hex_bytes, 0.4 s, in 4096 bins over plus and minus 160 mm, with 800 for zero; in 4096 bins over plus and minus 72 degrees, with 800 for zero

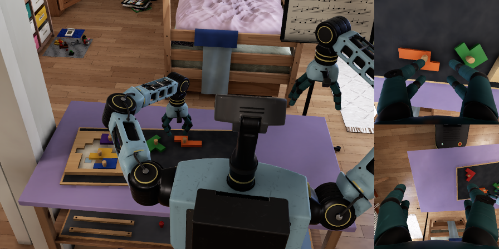R 385 686 951, 0 100 0, -99 0 15, 112, tips 19 -66 131, 19 66 131, -19 66 131, -19 -66 131. L -26 1021 1203, -1 100 -1, -99 -1 -12, 44, tips 18 30 131, 19 -29 131, -19 -30 131, -19 29 131. Base. Camera 1860, 1 64 77, 100 -1 0

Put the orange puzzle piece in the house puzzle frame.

8037FE7FF8008008000008008008008008008008008008008008008007EB7648BA7FD8007E39B8800800800800800800800800800800800800800800800
